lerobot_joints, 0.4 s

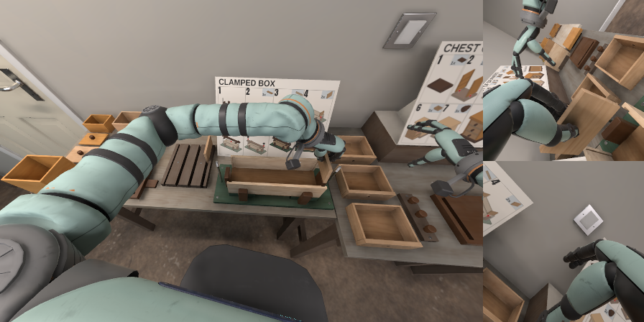R joints 1 68 9 127 50 -47 50, 493 -362 217, 57 8 -82, 81 11 58, 81, tips 13 -10 103, 18 89 104, 3 90 105. L joints 80 26 -64 102 76 -61 26, 433 -148 185, 22 -18 -96, -14 97 -21, 4, tips 13 -32 105, 18 -49 105, 3 -49 105. Torso joints 254. Base. Head 12 48. Camera 128 13 550, 56 14 -81, 21 -98 -3
{"right_j1.pos": 0.8, "right_j2.pos": 68.3, "right_j3.pos": 9.3, "right_j4.pos": 126.9, "right_j5.pos": 49.8, "right_j6.pos": -47.3, "right_j7.pos": 49.7, "right_grip.pos": 100, "right_thumb_x.pos": 12.6, "right_thumb_y.pos": -10.4, "right_thumb_z.pos": 103.3, "right_index_x.pos": 17.8, "right_index_y.pos": 89.1, "right_index_z.pos": 104.2, "right_middle_x.pos": 3.4, "right_middle_y.pos": 89.7, "right_middle_z.pos": 105.2, "left_j1.pos": 80.4, "left_j2.pos": 25.6, "left_j3.pos": -63.7, "left_j4.pos": 102.3, "left_j5.pos": 76.2, "left_j6.pos": -60.6, "left_j7.pos": 26.3, "left_grip.pos": 5, "left_thumb_x.pos": 12.8, "left_thumb_y.pos": -32.2, "left_thumb_z.pos": 104.6, "left_index_x.pos": 18.1, "left_index_y.pos": -48.8, "left_index_z.pos": 105.3, "left_middle_x.pos": 3.0, "left_middle_y.pos": -49.3, "left_middle_z.pos": 105.3, "t1.pos": 254.2, "forward.pos": 0.0, "left.pos": 0.0, "turn_left.pos": 0.0, "pan.pos": 12.1, "tilt.pos": 48.0}

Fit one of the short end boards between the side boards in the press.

{"right_j1.pos": 0.8, "right_j2.pos": 68.3, "right_j3.pos": 9.3, "right_j4.pos": 126.9, "right_j5.pos": 49.8, "right_j6.pos": -47.2, "right_j7.pos": 49.6, "right_grip.pos": 100, "right_thumb_x.pos": 12.6, "right_thumb_y.pos": -10.3, "right_thumb_z.pos": 103.3, "right_index_x.pos": 17.8, "right_index_y.pos": 89.0, "right_index_z.pos": 104.3, "right_middle_x.pos": 3.4, "right_middle_y.pos": 89.6, "right_middle_z.pos": 105.3, "left_j1.pos": 79.5, "left_j2.pos": 24.3, "left_j3.pos": -64.1, "left_j4.pos": 101.0, "left_j5.pos": 74.2, "left_j6.pos": -59.6, "left_j7.pos": 25.8, "left_grip.pos": 0, "left_thumb_x.pos": 13.9, "left_thumb_y.pos": -45.1, "left_thumb_z.pos": 99.8, "left_index_x.pos": 17.4, "left_index_y.pos": -40.3, "left_index_z.pos": 102.4, "left_middle_x.pos": 3.3, "left_middle_y.pos": -44.2, "left_middle_z.pos": 103.1, "t1.pos": 254.2, "forward.pos": 0.1, "left.pos": -0.1, "turn_left.pos": 0.0, "pan.pos": 12.0, "tilt.pos": 48.0}
